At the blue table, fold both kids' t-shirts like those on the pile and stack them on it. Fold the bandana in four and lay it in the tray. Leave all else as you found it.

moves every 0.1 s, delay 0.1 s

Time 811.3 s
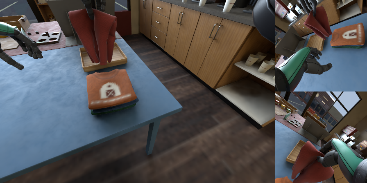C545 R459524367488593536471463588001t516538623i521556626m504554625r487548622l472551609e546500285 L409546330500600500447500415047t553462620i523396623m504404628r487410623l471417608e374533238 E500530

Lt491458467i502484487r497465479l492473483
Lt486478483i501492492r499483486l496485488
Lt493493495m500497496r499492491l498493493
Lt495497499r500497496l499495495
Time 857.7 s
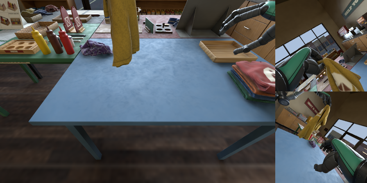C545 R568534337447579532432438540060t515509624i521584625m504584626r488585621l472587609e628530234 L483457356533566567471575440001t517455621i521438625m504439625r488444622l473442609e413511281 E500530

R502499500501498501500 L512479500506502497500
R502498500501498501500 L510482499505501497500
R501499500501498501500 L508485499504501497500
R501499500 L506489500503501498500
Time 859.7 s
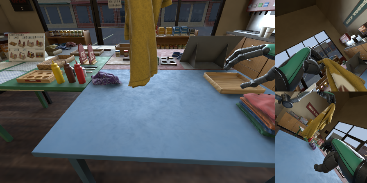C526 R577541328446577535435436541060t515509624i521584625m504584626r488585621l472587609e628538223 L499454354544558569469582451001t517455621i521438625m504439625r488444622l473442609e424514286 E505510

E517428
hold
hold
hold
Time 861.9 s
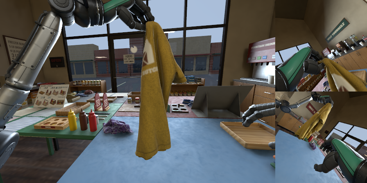C511 R583547324448577538438436545060t515509624i521584625m504584626r488585621l472587609e627544216 L509470345575556536450583477001t518455621i521438625m504440625r488444622l473442609e426534293 E508496

L502512492500518499500m500504499
L503512493500518499500
L503511493500517499500
L503510492500516499500i500511496m500504498
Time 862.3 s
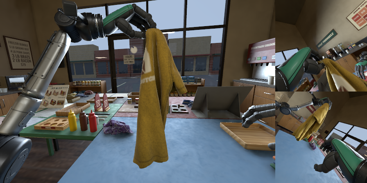C511 R583548324448577538438436545060t515509624i521584625m504584626r488585621l472587609e627544216 L510475341583554515446584491001t518455621i521438625m504440625r488444622l473442609e430539295 E508496

L502509492500516499500t499489495l500501500
L502509494499515500500
L502509495499513500500
L502507495500511500500
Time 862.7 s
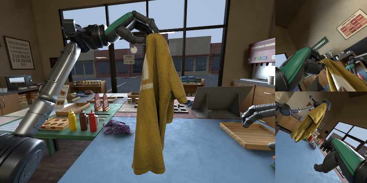C511 R583548324448577538438436545060t515509624i521584625m504584626r488585621l472587609e627544216 L511480338584553496447584503000t518455621i521439625m504441625r488444622l473442609e437540296 E508496

L502506495500510500500
L502504496500508500500
L501503497500505500500
L500501498500503500500
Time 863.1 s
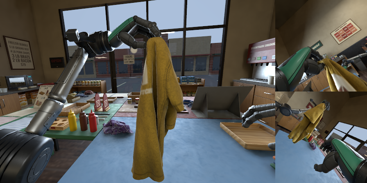C511 R583548324448577538438436545060t515509624i521584625m504584626r488585621l472587609e627544216 L512483335583553483448585511000t518455621i521439625m504441624r488444622l473443609e441539296 E508496

hold
hold
hold
hold
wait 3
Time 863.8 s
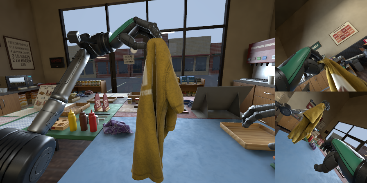C511 R583548324448577538438436545060t515509624i521584625m504584626r488585621l472587609e627544216 L512483335583553481448585512000t518455621i521439625m504441624r488444622l473443609e441539296 E508496

hold
R497498499502498503500 L500498500
R495496499504497506500i500499500l500499500 L500497500
R495496499504498506500
R496496499503498505500 L500498499
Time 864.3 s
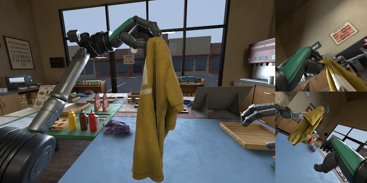C511 R581547324443573539440431541059t515509624i521584625m504584626r488585621l472586609e627545216 L512482335583553481448585512000t518455621i521439625m504441624r488444622l473443609e442538296 E508496

R495496499503498504500e500507502 L500497499e500498500
R494497499503498504500e500513503 L500497500e499498499
R494498499503498505500t500501500r500499500e499516503 L500498501
R493496499504497506500e499517505 L500496500
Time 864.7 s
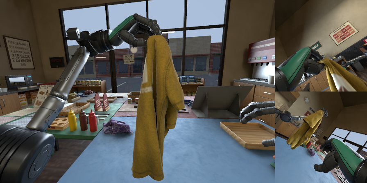C511 R579545323438567540444426537059t515509624i521584625m504584626r488585621l472586609e627547216 L512481335583553481448585512000t518455621i521439625m504441624r488444622l473443609e442537296 E508496

R493495498505497507500e498521506 L500496499
R494495498505497507500i500499500m500499499l500499500e497523505 L500496499
R492494498506496510500t500501500e496525507 L499495499
R487492499507495513500m500499500e493533511 L500495500
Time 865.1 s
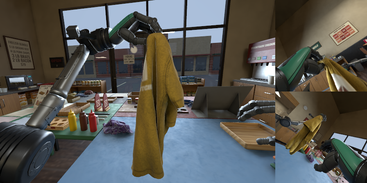C511 R576543323430557542451418529058t515510624i521583625m504583625r488584621l472585609e626556218 L512480335583553481448585512000t518455621i521439625m504441624r488444622l473443609e442536296 E508496

R484491499508494515500t500501500r500499500e489540514 L500493500
R484490499509494517500i500499500e485542516 L500491499
R483490498509494517500t500501500m500499500e480543518 L500492499
R482490498508494517500e474544520 L500492499
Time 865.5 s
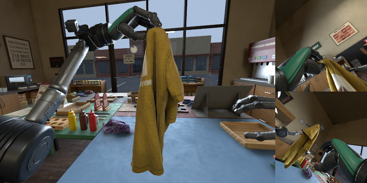C511 R569538322416534541469406515057t515511624i521582625m504583625r488583621l472585609e622570223 L512477335583553481448585512000t518455621i521439625m504441624r488444622l473443609e443533295 E508496

R483491499507494516500e471542521 L499491500
R483492500507494516500e469538521 L499492500
R482492500506495515500e467534520 L500492500
R481491500506495515500e464530519 L500491500
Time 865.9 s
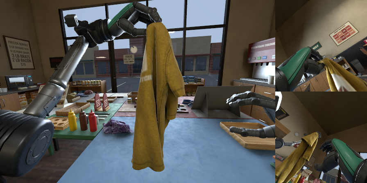C511 R561533322407509536492400503056t515511624i521582625m504582625r488583621l472585609e610588231 L512474335583553481448585512000t518455621i521439625m504441624r488444622l473443609e444529295 E508496

R480491500506495516500e461528519 L500492499
R478491500505495517500e456527520 L500492499
R477491501505495517500e452524519 L500494500
R476490502505495517500e449520519 L500493500
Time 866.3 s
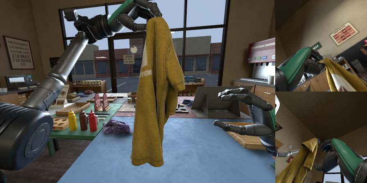C511 R552529322406484529516401496055t515511624i521582625m504582625r488583621l472585609e593601239 L512470335583553481448585512000t518455621i521439625m504441624r488444622l473443609e445525294 E508496

R476490501505495516500e448515517 L499494500
R477491501504496515500e451511513 L499495499
R479492501504496514500e459506510 L500496499
R481493501503496513500 L501497499
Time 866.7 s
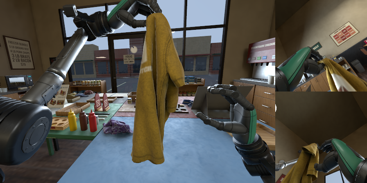C511 R543524322411461521538408491055t515511624i521582625m504582625r488583621l472585609e572607246 L512469335583553481448585512000t518455621i521439625m504441624r488444622l473443609e446522293 E508496

R484494501502497510500 L501497500
R488495501502498508500 L500498500
R493497500501499505500
hold
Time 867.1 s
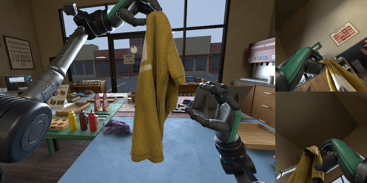C511 R537521322416448516552415490055t515511624i521582625m504582625r488583621l472585609e560608249 L512468335583553481448585512000t518455621i521439625m504441624r488444622l473443609e446520292 E508496

hold
hold
hold
hold
hold
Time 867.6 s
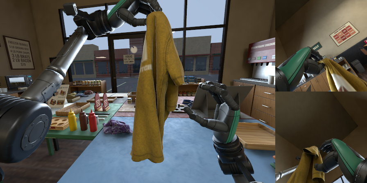C511 R537521322417447516552415490055t515511624i521582625m504582625r488583621l472585609e558608249 L512468335583553481448585512000t518455621i521439625m504441624r488444622l473443609e446520292 E508496

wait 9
R499499499
R496496500r500499500l500499500
R493493501
R490489502t500505500i500497500m500499500
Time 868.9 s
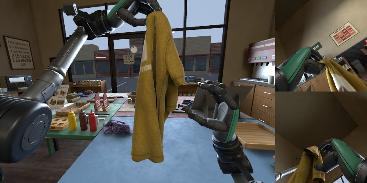C511 R536520322417447516552415490055t515511624i521582625m504582625r488583621l472584609e558608249 L512468335583553481448585512000t518455621i521439625m504441624r488444622l473443609e446520292 E508496

R488487503t500502500i500498500m500498500r500498500l500499500
R488486503t500504500i500498500
R490486502t500501500i500499500m500498500r500498500l500498500e503495507
R492485501t500504500i500498500m500499500e506495507
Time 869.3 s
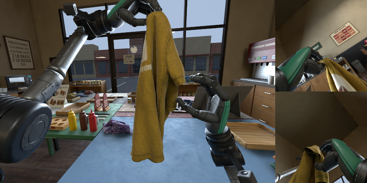C511 R530514324417447516552415490050t515515624i521580625m504580625r488581621l472583609e557606253 L512468335583553481448585512000t518455621i521439625m504441624r488444622l473443609e446520292 E508496

R495485501t500501500m500498500r500498500l500498500e503495507
R496485501t500503500r500498500l500498500e499494508
R496485501t500507499i500496500m500497500r500497500l500497500e499494507
R496487500t500501500i500499500m500499500e500495506
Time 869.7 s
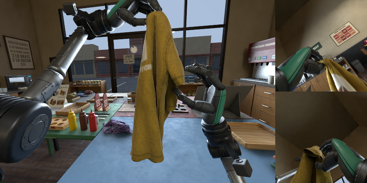C511 R528508324417447516552415490046t515517624i521578625m504578625r488579621l472581609e557604255 L512468335583553481448585512000t518455621i521439625m504441624r488444622l473443609e446520292 E508496

R498491500t500505500i500497500m500498500
R499495500t499497500i500500501m500499500
Ri500500501
Ri500501500
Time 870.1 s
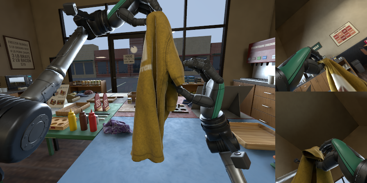C511 R527505324417447516552415490041t515520624i521576626m504576625r488577621l472579609e557602257 L512468335583553481448585512000t518455621i521439625m504441624r488444622l473443609e446520292 E508496

Rt500498500
Rt500502500i500497499m500497500r500498500l500497500
Rt501504500i500495500m500499500r500497500
R501499499t500502500i500498500m500498500r500498500l500498500
Rt500505500i500498500m500498500r500499500
Rt500499500i500501500m500499500
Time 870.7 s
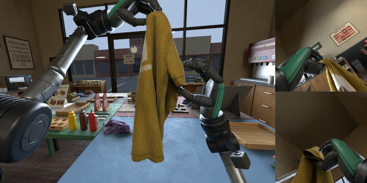C511 R528505324417447516552415490038t515520624i521573625m504574625r488575621l472576609e557602257 L512468335583553481448585512000t518455621i521439625m504441624r488444622l473443609e446520292 E508496

R500500500t500501500i500498500m500498500r500498500l500497500
Rt500501500m500499500r500497500
Rt501509499i500495499m500497499
R501499499t500501500i500499500m500499500
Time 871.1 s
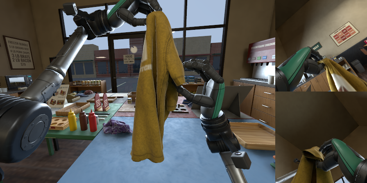C511 R528505324417447516552415490035t515522624i521571625m504572625r488573621l472574609e557602257 L512468335583553481448585512000t518455621i521439625m504441624r488444622l473443609e446520292 E508496

Rt500506499i500496499m500497499r500494500l500494500
Rt499499501i500500501m500499501r500498500l500498500
Rt500501500i500499500m500500501r500495500l500496500
R501499500t500506499i500497500m500499500r500497500l501497500
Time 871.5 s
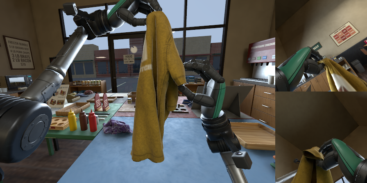C511 R528505324417447516552415490028t515526624i521569625m504570625r488569621l472570609e557602257 L512468335583553481448585512000t518455621i521439625m504441624r488444622l473443609e446520292 E508496

R502499499t500503500i500496500m500495500r500495500l500495500
Rt500503501i500496501
R501499499t500501501i500496500m500495500r499495500l500495500
R501499500t500503501i500495500m500495500
